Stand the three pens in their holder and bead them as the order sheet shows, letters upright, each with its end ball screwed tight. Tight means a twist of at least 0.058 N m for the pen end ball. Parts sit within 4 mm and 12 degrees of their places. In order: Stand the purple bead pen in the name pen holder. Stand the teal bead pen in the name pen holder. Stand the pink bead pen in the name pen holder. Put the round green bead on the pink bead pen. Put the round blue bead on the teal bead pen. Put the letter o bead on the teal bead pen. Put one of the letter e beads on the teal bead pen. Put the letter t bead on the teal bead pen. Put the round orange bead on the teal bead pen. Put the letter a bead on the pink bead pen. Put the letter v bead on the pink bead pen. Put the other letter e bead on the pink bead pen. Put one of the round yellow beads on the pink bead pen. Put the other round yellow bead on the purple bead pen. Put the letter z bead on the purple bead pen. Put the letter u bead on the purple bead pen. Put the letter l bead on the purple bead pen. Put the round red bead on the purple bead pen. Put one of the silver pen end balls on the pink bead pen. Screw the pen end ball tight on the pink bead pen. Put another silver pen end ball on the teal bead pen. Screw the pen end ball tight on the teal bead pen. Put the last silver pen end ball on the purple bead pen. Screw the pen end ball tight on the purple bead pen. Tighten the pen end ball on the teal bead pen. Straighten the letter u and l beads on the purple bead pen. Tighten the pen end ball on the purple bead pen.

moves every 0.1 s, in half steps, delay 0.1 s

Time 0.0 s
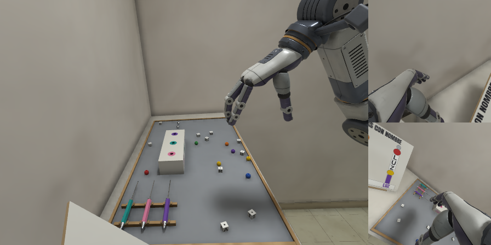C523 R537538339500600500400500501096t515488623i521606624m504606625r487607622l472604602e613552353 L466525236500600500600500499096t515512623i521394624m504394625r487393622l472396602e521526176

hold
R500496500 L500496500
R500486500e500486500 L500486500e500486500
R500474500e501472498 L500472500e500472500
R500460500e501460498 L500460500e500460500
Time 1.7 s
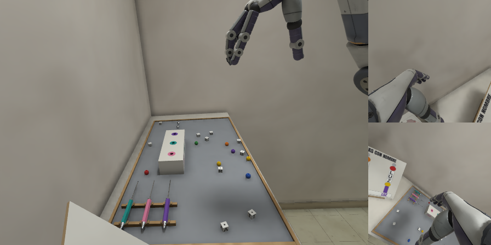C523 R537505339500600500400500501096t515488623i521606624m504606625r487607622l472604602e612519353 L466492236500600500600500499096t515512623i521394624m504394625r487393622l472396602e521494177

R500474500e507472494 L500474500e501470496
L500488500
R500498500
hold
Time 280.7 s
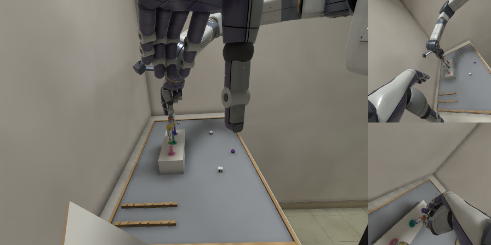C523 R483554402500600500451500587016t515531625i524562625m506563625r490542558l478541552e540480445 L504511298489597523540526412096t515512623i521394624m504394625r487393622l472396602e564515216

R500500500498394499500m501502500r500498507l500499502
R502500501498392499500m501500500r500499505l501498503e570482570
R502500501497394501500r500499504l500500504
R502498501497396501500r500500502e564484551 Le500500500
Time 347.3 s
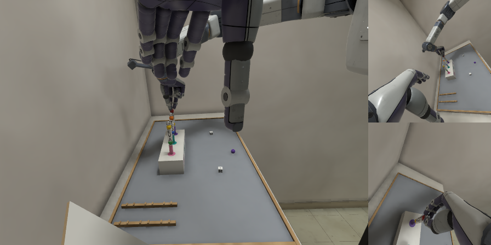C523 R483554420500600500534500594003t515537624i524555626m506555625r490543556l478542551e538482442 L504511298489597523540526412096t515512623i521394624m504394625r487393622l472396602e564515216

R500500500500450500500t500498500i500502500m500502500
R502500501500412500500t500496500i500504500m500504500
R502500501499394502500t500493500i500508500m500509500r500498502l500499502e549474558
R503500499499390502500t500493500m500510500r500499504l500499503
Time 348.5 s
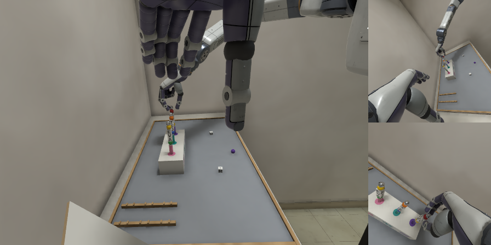C523 R484554420501600500401501487020t515529624i524564626m506565625r490540565l478539559e570473468 L504511298489597523540526412096t515512623i521394624m504394625r487393622l472396602e564515216

R499500504497444501500
R499500504500450500500
R497500501500448500500e496512499
R497500501500444500500e499532502
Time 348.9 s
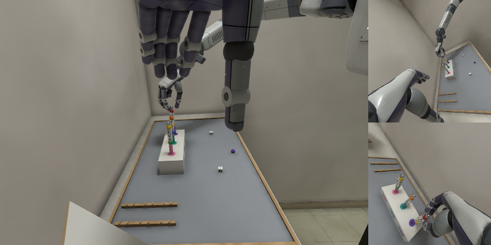C523 R484554420501600500414501449020t515529624i524564626m506565625r490540566l478539559e570473469 L504511298489597523540526412096t515512623i521394624m504394625r487393622l472396602e564516216

R499500502500440500500e498544499 Le499502502
R499500502499440502500
R500502500497434501500
R500500500498416499500
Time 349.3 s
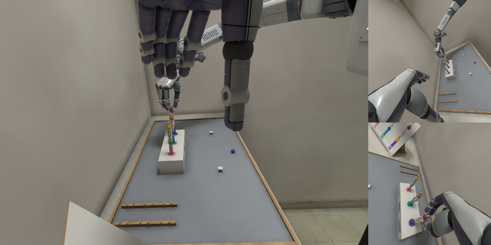C523 R484554421500600500446500416020t515529624i524564626m506565625r490540566l478539559e568481467 L504511298489597523540526412096t515512623i521394624m504394625r487393622l472396602e564516217

R498500499500402500500
R496500499500396500500e420518445
R496502499500390500500
R498500499500388500500
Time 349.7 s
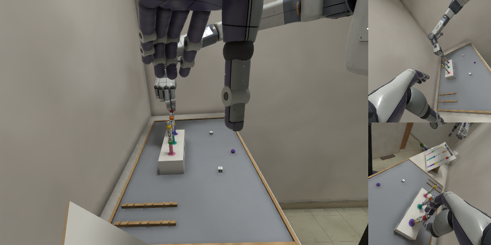C523 R483554421500600499519499402020t515529624i524564626m506565625r490540566l478539559e552486456 L504511298489597523540526412096t515512623i521394624m504394625r487393622l472396602e564516217

R500500500503390499500e418504416
R500500500504390500500
R498500499504388501500t500505500i500494500m500495500e437490422
R498500499502388501500
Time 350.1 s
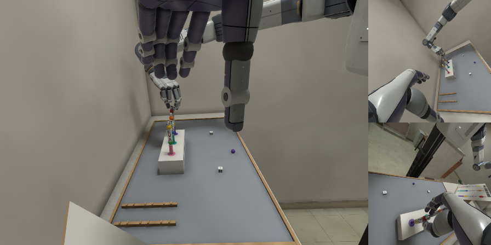C523 R484554420499600498585500447018t515530624i524563626m506564625r490540566l478539559e537486440 L504511298489597523540526412096t515512623i521394624m504394625r487393622l472396602e564516217

R497498501503402499500t500505500i500493500m500495500
R499498502504442500500t500505500i499493500m500495500
Rt500504500i499493500m500495500
Rm500494500
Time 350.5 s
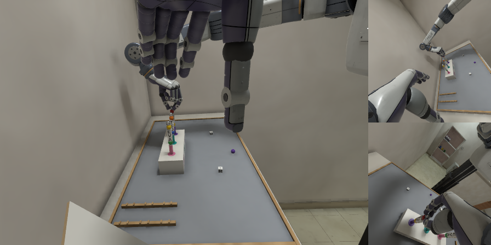C523 R483554420500600499599500490006t515535625i524556627m506557626r490540566l478539559e533485434 L504511298489597523540526412096t515512623i521394624m504394625r487393622l472396602e564516217

R499500504503514499500t500502499m500499499
R499500502502554501500t501508497i499495497m500498498r500500499
R500502500500592500500t502514495i499493497m500496497r500500497l501500497e526506539
R501502503500608500500t502516495i498493497m499494497
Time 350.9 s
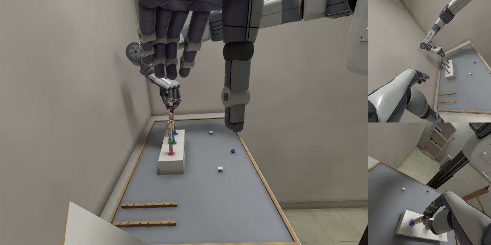C523 R483554420500600500589500454004t514536624i524553626m507556625r490540565l478539559e536486438 L504511298489597523540526412096t515512623i521394624m504394625r487393622l472396602e564516216

R501500503500610500500t503515495i498492497m499493497r500500497
R503500503499612502500r500500497l501500498e573496586
R501500503499612502500l501501498
R502498501500612500500r500500497l500500498
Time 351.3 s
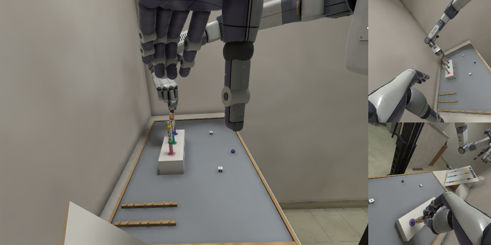C523 R483554421500600501527501404003t514537624i524553626m506556625r490540561l479540555e550486454 L504511298489597523540526412096t515512623i521394624m504394625r487393622l472396602e564516216

R503500499499612502500r500500497l500500498e591484572
R503500499499612502500
R503498499499604502500r500501498l500501498e571468545
R501498498499586502500
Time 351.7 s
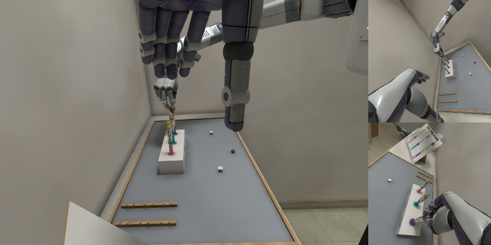C523 R484554421501600501450502414003t514537624i524553626m506556625r490540558l479540553e566481466 L504511298489597523540526412096t515512623i521394624m504394625r487393622l472396602e564516216

R501500498499568504500
R501500498499560502500t504514495r499501499l500501499e521478512
R501500498500558500500
R501498498500556500500e506480502
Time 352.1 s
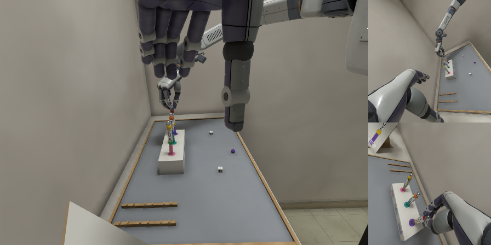C523 R484554421501600500415501447003t514537624i524553626m506556625r490541557l478541552e571476469 L504511298489597523540526412096t515512623i521394624m504394625r487393622l472396602e564516216

R501498498499556502500t503512496m500494497r500501499
R498500499500556500500t503514495l500500499e498492499
R500500500500560500500t503512496r500501499
R498500499500570500500t503511497i498493497m500495498r500501499
